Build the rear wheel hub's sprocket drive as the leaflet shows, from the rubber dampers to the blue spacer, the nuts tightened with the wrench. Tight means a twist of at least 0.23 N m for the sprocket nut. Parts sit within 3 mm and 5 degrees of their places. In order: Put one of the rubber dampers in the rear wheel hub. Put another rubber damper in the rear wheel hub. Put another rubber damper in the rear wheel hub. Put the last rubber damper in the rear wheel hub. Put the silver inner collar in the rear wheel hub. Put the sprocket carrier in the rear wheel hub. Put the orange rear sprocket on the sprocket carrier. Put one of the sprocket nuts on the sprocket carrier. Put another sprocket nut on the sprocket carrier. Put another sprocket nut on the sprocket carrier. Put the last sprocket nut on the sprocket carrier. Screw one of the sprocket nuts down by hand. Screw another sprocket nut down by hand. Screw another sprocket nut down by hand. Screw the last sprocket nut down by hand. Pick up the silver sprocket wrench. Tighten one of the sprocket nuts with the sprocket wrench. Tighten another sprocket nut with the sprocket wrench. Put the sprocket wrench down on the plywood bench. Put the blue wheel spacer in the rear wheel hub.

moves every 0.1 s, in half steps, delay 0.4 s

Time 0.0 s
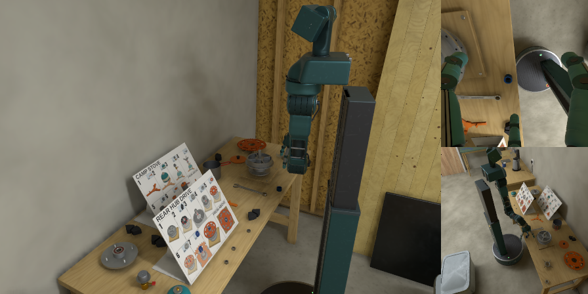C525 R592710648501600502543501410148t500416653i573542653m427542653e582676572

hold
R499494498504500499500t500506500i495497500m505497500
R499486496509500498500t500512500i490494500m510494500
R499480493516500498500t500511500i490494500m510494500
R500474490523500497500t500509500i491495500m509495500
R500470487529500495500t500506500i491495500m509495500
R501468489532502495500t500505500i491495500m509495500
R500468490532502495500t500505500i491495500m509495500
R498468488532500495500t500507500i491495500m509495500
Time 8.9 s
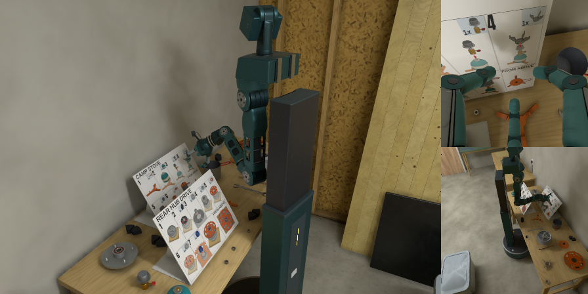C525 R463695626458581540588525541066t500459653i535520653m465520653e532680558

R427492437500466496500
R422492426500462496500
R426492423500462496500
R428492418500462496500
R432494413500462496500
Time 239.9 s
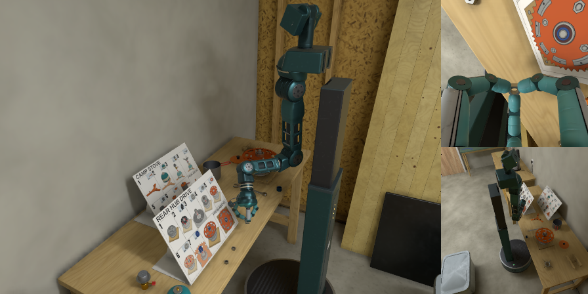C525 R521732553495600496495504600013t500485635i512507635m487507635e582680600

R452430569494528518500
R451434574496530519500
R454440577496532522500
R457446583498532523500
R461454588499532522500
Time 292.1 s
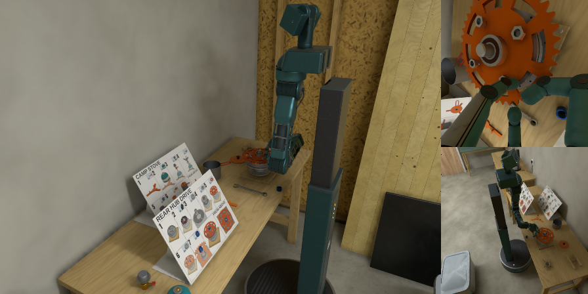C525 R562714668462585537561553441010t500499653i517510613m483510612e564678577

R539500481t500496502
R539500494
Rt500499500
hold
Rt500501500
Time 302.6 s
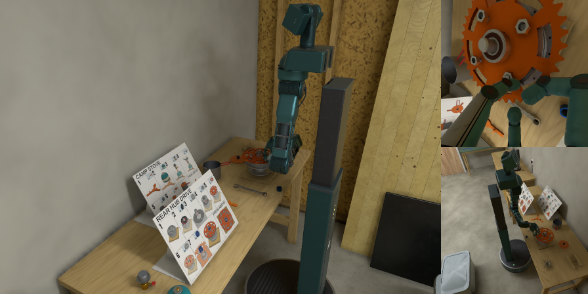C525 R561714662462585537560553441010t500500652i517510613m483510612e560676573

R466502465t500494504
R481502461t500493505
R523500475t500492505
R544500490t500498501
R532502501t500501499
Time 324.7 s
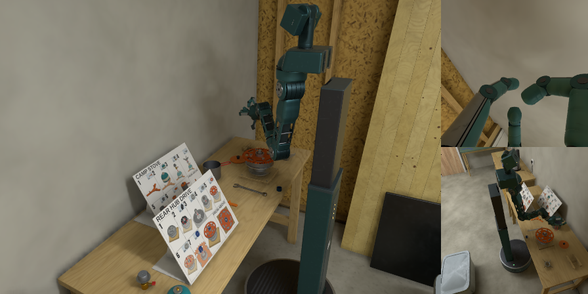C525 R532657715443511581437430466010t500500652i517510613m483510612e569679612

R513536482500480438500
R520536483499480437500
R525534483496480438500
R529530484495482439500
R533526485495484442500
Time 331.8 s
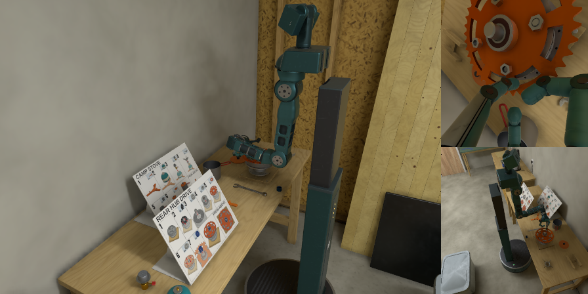C525 R537714671526585546459553426011t500499653i517510613m483510612e572680597

R446502523
R458502497
R495504462t500494503
R534500473t500498501
R556498504t500500499
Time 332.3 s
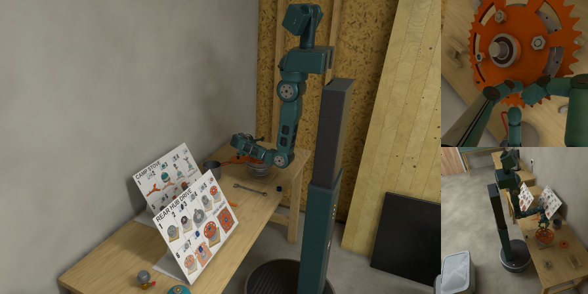C525 R536713675526585546459553426012t500504651i517510613m483510612e568680600

R527498520t500501499
R484500525
R458502527
R446502523t500498502
R456502495t500494504
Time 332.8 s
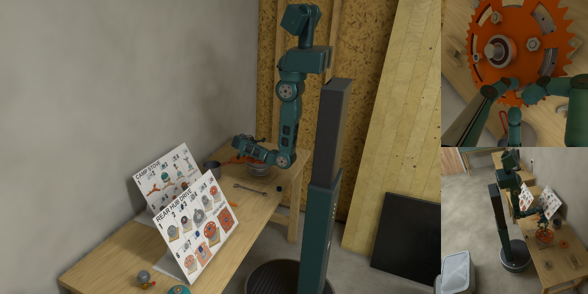C525 R542714673525585546459553426010t500500652i517510613m483510612e573680596

R494504461t500495503
R534500473t500498501
R558496502t500499500
R530498520t500501500
R486500527
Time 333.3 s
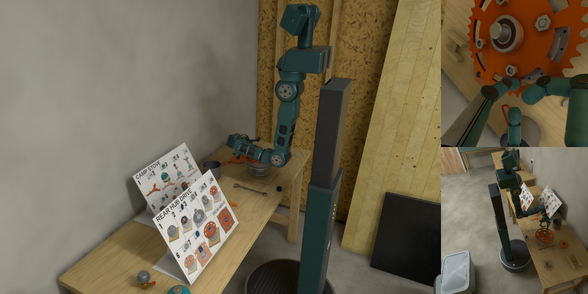C525 R534714672526585546459553426010t500500652i517510613m483510612e569680598

R458502527
R446502523t500498501
R452502498
R487506461t500494503
R504500461t500498501
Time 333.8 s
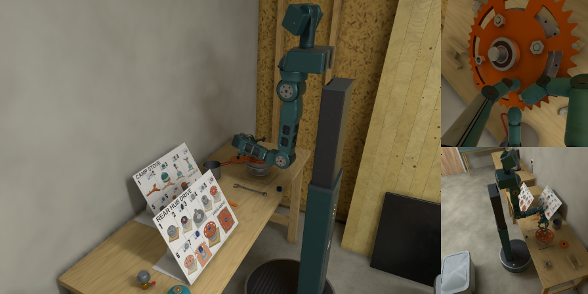C525 R541713674528585545458553426014t500506650i517510613m483510612e570680598

Rt500500499
Rt500501499
hold
hold
hold
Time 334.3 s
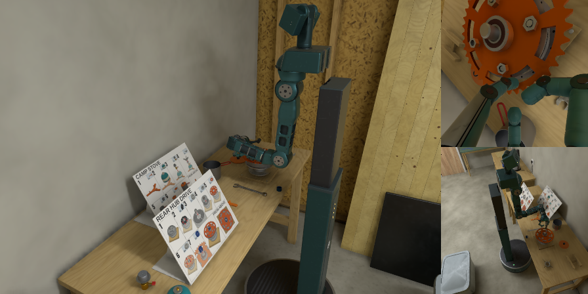C525 R535714669526585547459553426011t500499653i517510613m483510612e570680598

R499502502
hold
R498500499
hold
hold
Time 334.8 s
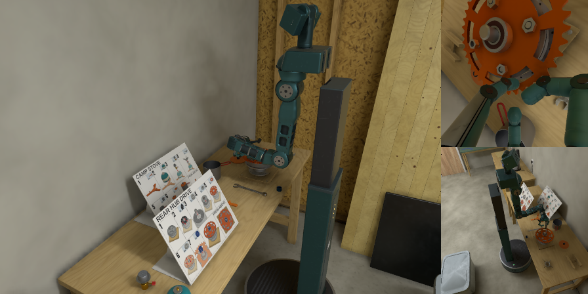C525 R534714670526585546459553426010t500500652i517510613m483510612e570680598

hold
R531500512
R554500524
R528500526
R487500525
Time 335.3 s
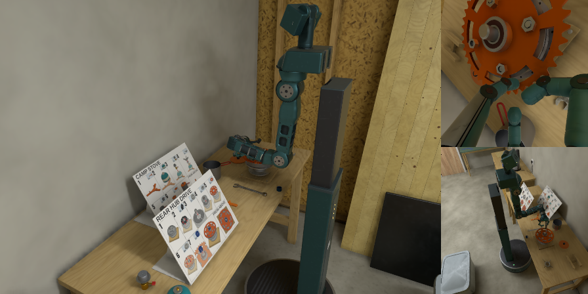C525 R534714670526585546459553426010t500500652i517510613m483510612e570680598

R460500525
R449498522
R471502489t500493505
R501502458t500495503
R536498471t500499501
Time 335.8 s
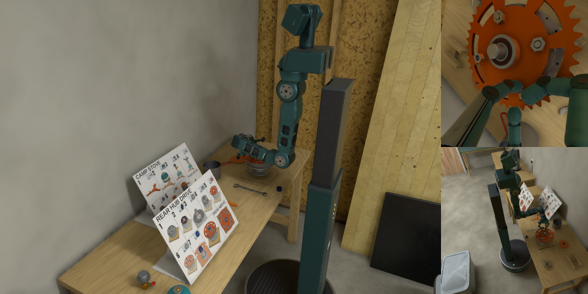C525 R538714675526585546459553426014t500506648i517510613m483510612e569680599

R555498503
R526500522t500501499
R483502527
R457502528
R442502525
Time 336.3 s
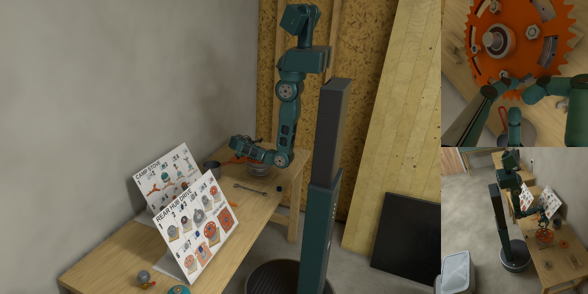C525 R540714672526585546459553426011t500499653i517510613m483510612e573680596

R446502500
R484506468t500494504
R526502477t500499501
R556498504
R534498518
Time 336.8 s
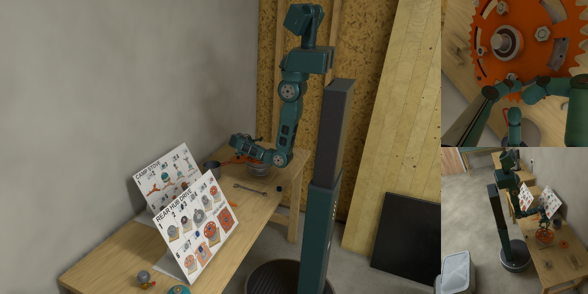C525 R535714674526585546459553426011t500501652i517510613m483510612e568680600

R490498525
R457500528
R445500524
R467502491
R502502457t500496502
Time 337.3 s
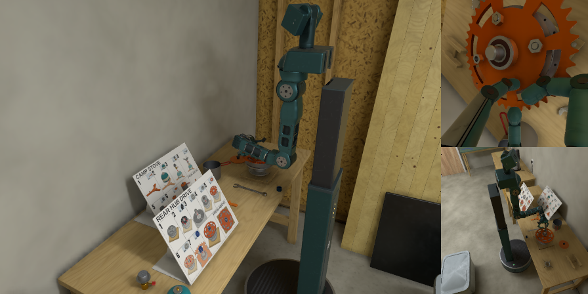C525 R541714673526585546459553426013t500504650i517510613m483510612e572680598

R540498469
R558498502
R525500523t500501500
R482502529
R458502527
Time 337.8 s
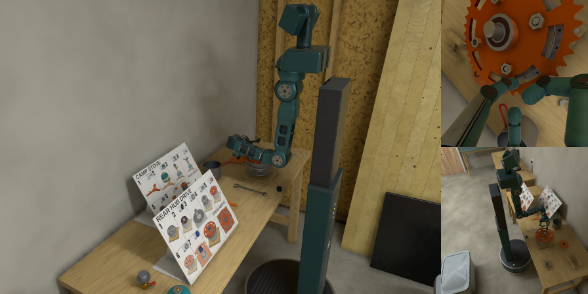C525 R537714671526585546459553426010t500499653i517510613m483510612e571680597

R444502523t500497501
R454502499t500494503
R493504463t500494503
R533500475t500499501
R558498502
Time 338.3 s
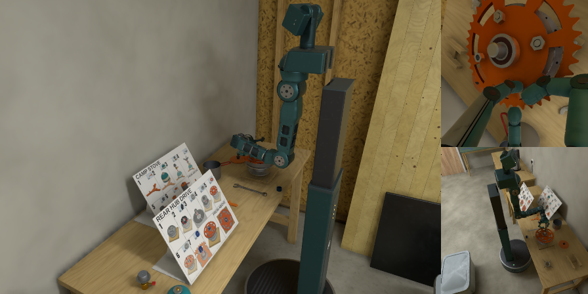C525 R536714675526585546459553426013t500504651i517510613m483510612e568680600

R530498520
R484500525
R458502527
R442502525
R454502499
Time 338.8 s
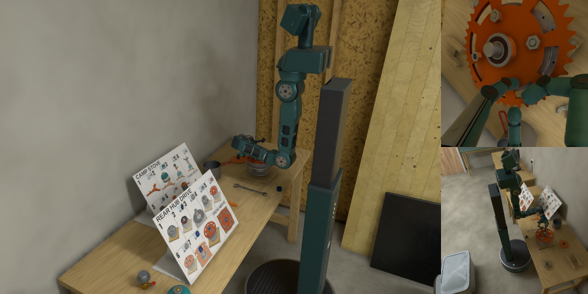C525 R541714673525585546459553426010t500500653i517510613m483510612e573680597

R495504462t500495503
R534500473t500499500
R558498502
R530498520
R484500525
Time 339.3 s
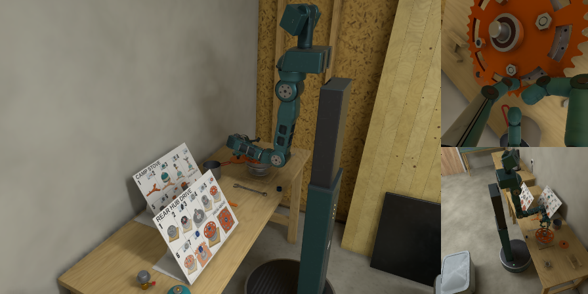C525 R534715672526585546459553426011t500499653i517510613m483510612e569680599

R458502527
R444502523
R454502499
R489504460t500495503
R504500461t500499501
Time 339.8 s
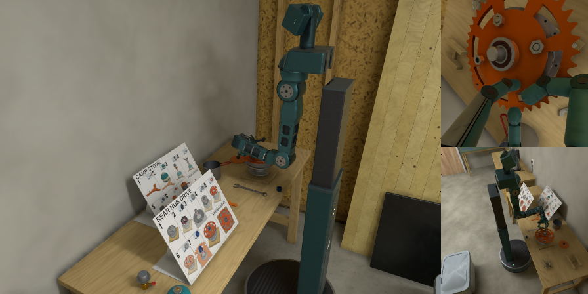C525 R540714674528585545458553426014t500506649i517510613m483510612e570680598

R510498480
hold
hold
R527502514
R551502525
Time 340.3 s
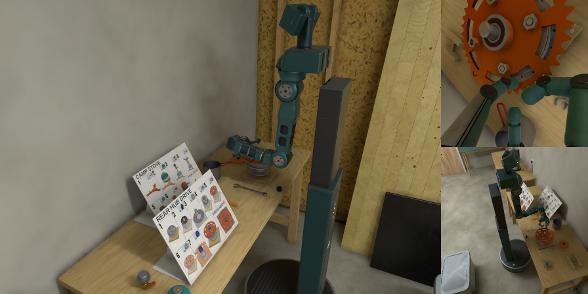C525 R535714669526585547459553426010t500499653i517510613m483510612e570680598

R528500526
R489498522
R461498523t500498501
R449500522t500496502
R465502494
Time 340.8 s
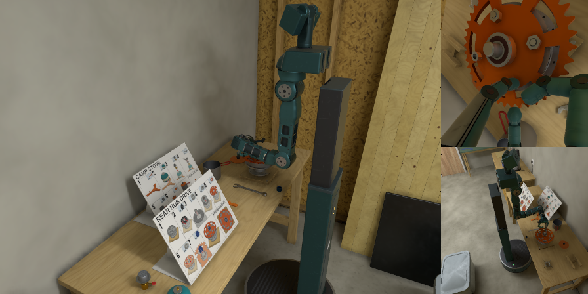C525 R541715673526585546459553426011t500502652i517510613m483510612e573680596

R497504460t500494503
R534498470t500498501
R556498501
R529498521t500501499
R484500528
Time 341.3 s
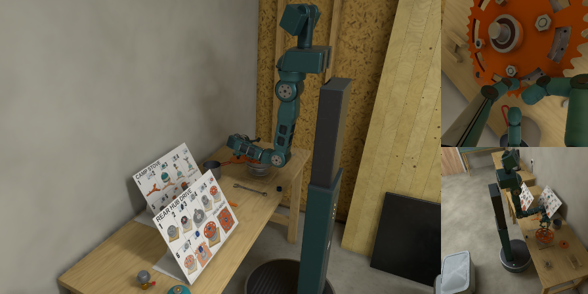C525 R534715672526585546459553426011t500499653i517510613m483510612e570680598

R457502528
R445502522t500500501
R445502497
R464504474t500496503
R521508481
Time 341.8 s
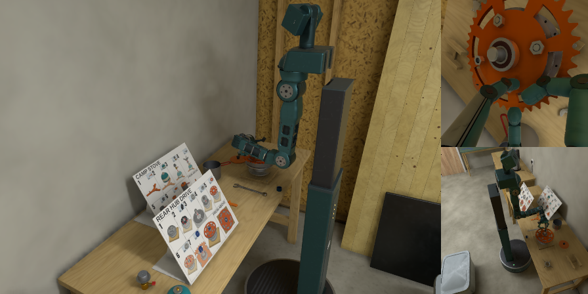C525 R541714674529585545458553426011t500501651i517510613m483510612e571680598

R554498507
R536494519
R499500522t500494504
R464500526
R452502522t500494503
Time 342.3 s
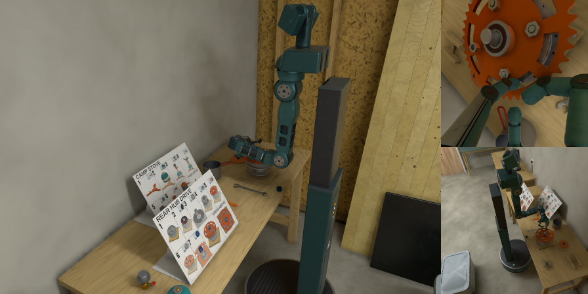C525 R539714672525585546459553426014t500506649i517510613m483510612e573680596

R470504490
R499502457t500496502
R537498470t500499500
R558498502t500501500
R528500523t500501499
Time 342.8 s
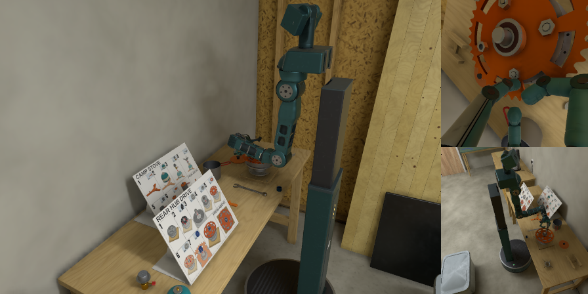C525 R534715675526585546459553426010t500500653i517510613m483510612e568680600

R482502529
R457500528
R448500521
R451500496
R454500474t500497502
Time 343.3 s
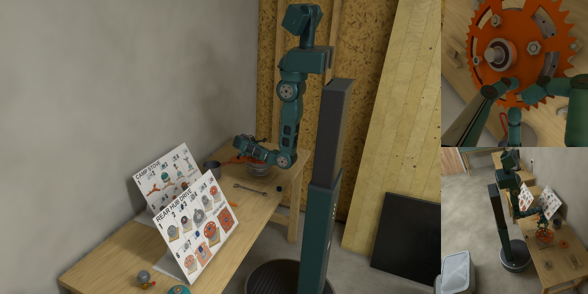C525 R541714673527585546459553426012t500502651i517510613m483510612e572680597

R469502478
Rt500501500
hold
hold
hold
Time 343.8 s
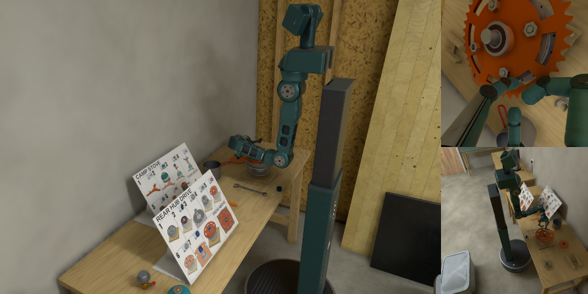C525 R534715670526585546459553426011t500499653i517510613m483510612e570680598

hold
R493484502
R497464500
R503452502505502504500
R510450507511506505500
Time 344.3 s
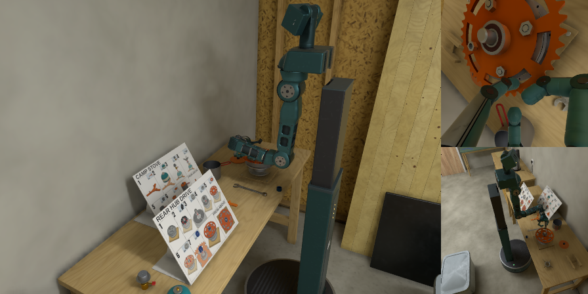C525 R535714669526585546459553426010t500500653i517510613m483510612e571680598

R513464517519508509500
R512486524525510513500
R513502527528510516500
R514508528528512516500
R512506534528516516500
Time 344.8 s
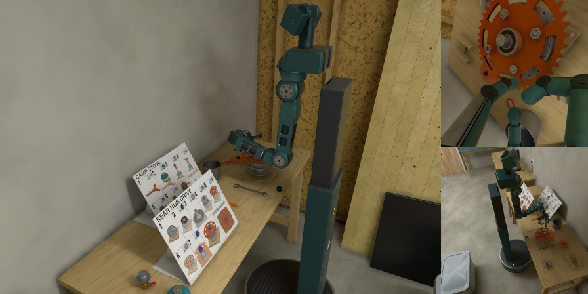C525 R536703671524582552454557432010t500500653i517510613m483510612e570680598

R511502540523518512500
R503506540504522505500
R497514535486526499500
R497510528475524497500
R499504522472522494500
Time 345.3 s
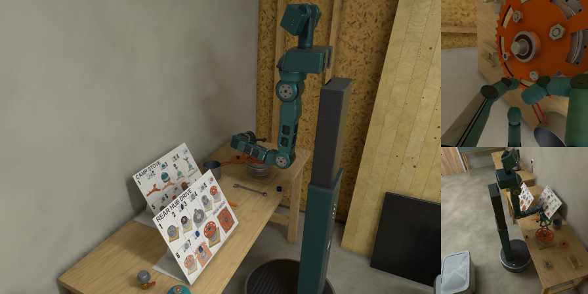C525 R540704681521570568438564454010t500500653i517510613m483510612e571680597

R503502517472520494500
R504504515473520493500
R505516514475518494500
R503528512478516494500
R501534508486510495500
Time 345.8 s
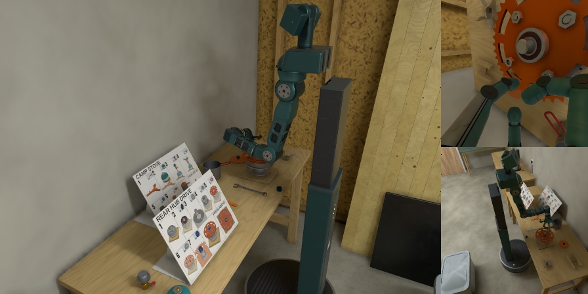C525 R540706687537581546430557457010t500500653i517510613m483510612e557677610

R499532504494506498500
R500520500497502500500
hold
hold
hold
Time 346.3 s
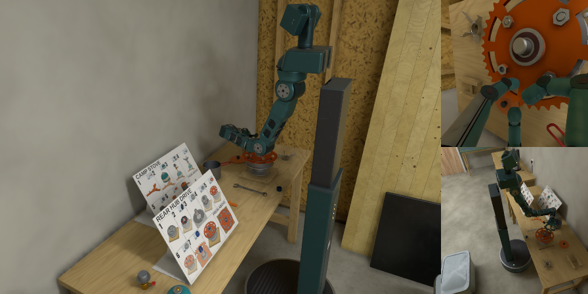C525 R541714689546585527427553457010t500500653i517510613m483510612e549673620

hold
hold
hold
R501498498
hold
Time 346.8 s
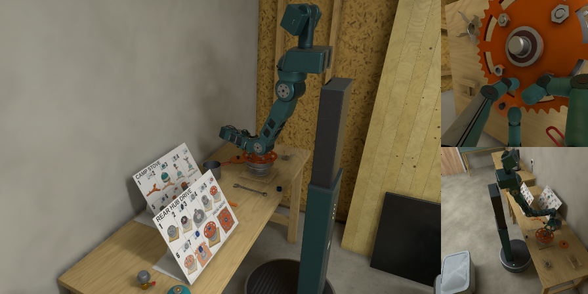C525 R541714689545585527427553457010t500500653i517510613m483510612e549673620

hold
R500500500
hold
R517498497
R546498491
R546498499
R516498519
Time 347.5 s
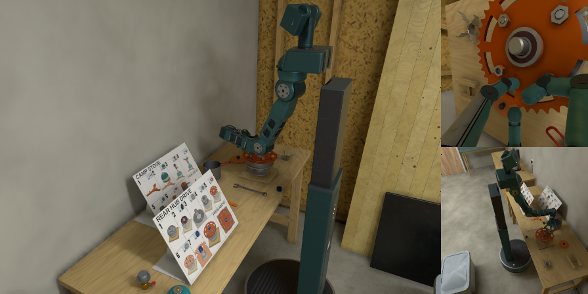C525 R541714689545585527427553456010t500500653i517510613m483510612e549673620

R487498535
R471500543
R466500530t500494503
R473504486t500494503
R499500460t500498501
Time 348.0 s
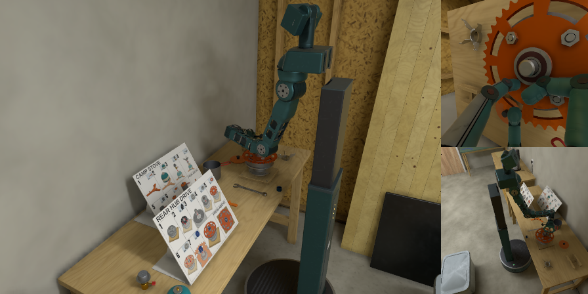C525 R548714690546585526427553456013t500505650i517510613m483510612e552674619

R543498465t500501500
R547498490
R516500519
R486500539
R471502546
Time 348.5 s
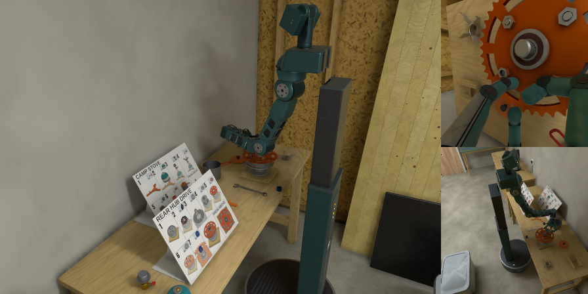C525 R546714689545585527427553457011t500499653i517510613m483510612e553675618

R459502537t500496502
R457502501t500494504
R492506467t500497501
R539498467t500499500
R549496486
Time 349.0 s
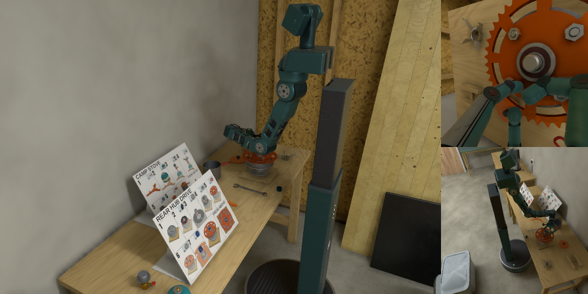C525 R545713693545585527427553457011t500502652i517510613m483510612e550672622

R519496514
R487500538
R470504548
R459504537
R449504510
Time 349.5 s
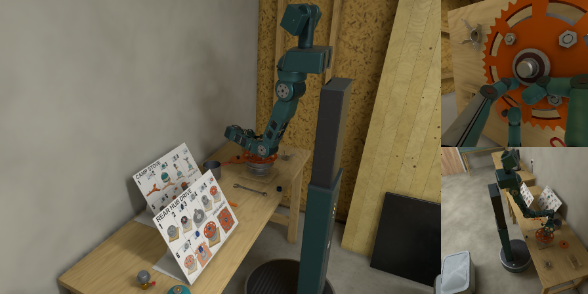C525 R549713690545585527427553457010t500500652i517510613m483510612e554675618

R485510479
R536502474
R549494486
R521494508
R491498533t500499501
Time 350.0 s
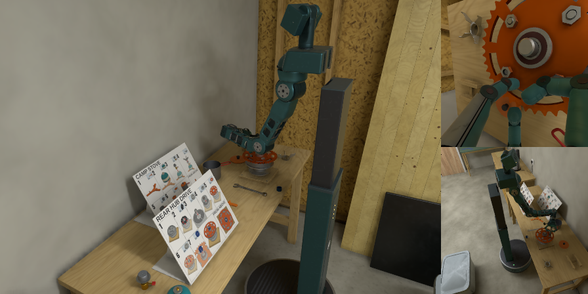C525 R543714691546585527427553456010t500500652i517510613m483510612e550674620

R471502546
R459502537
R455502504
R491506464
R540498465
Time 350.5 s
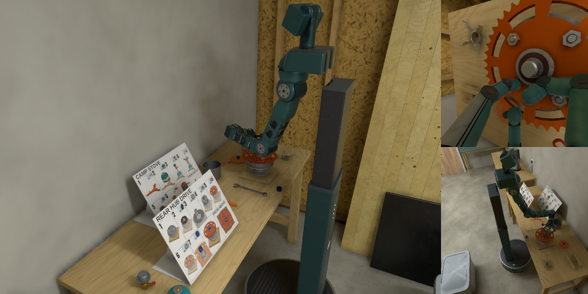C525 R548714691546585525427553456014t500506649i517510613m483510612e551673621

R549494486
R518496516
R487502538
R471504546
R461502533
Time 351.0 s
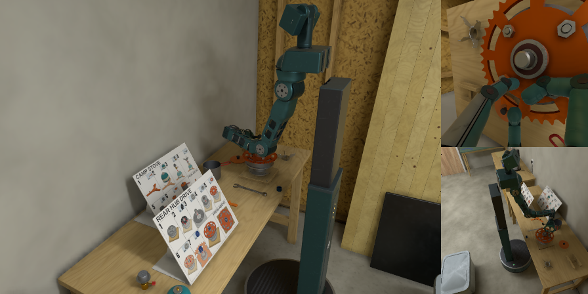C525 R549714689545585527427553457010t500500653i517510613m483510612e554675617

R468504486
R495500459t500497501
R541496463t500499500
R548498488t500501500
R516500519t500501500
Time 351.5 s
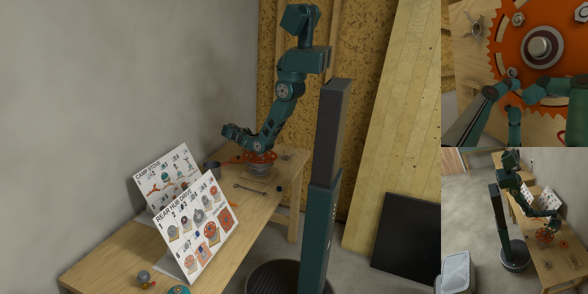C525 R542714693546585527427553456010t500500653i517510613m483510612e549673621

R485502538
R471502546
R459502537t500497501
R461504496t500494503
R475504467t500498501
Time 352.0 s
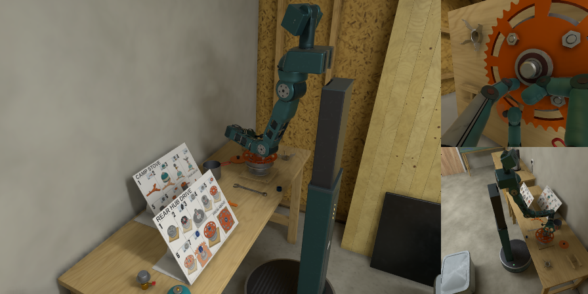C525 R549714690547585525427553457012t500502651i517510613m483510612e553674619

R492498474
hold
hold
hold
hold
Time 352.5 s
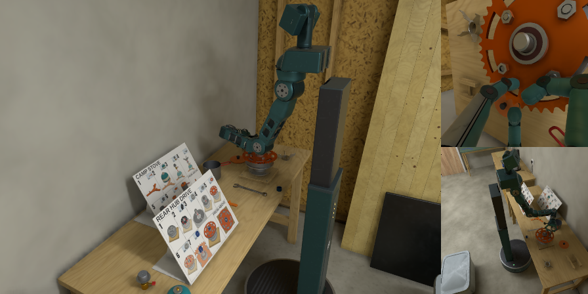C525 R541714690545585527427553456010t500500653i517510613m483510612e549673620

hold
R499500502
R500500500
hold
hold
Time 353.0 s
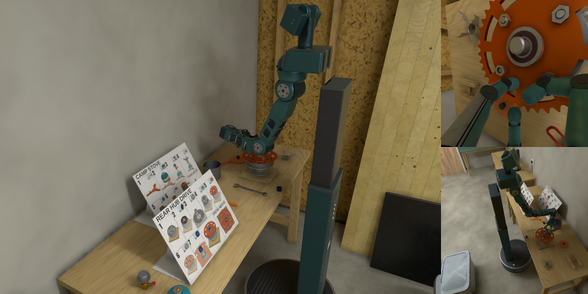C525 R541714690545585527427553456010t500500653i517510613m483510612e549673620

R531500498
R558500495
R539500508
R502498528
R478498541
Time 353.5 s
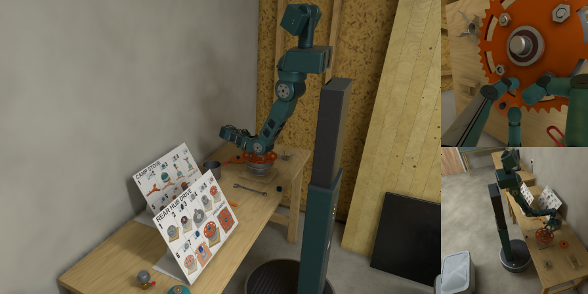C525 R544714690545585527427553456010t500500653i517510613m483510612e551674619

R467500545
R468504506t500493504
R479502465t500494503
R516498457t500499501
R550496475
